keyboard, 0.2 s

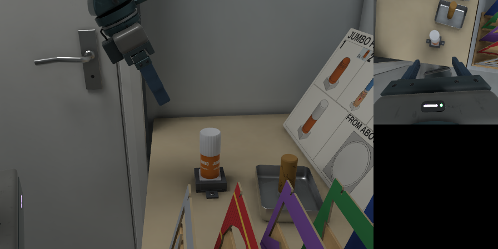R -57 202 609, 39 92 10, 26 -1 -97, 83. Camera 1221, -1 41 91, 100 2 0

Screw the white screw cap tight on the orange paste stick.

esc
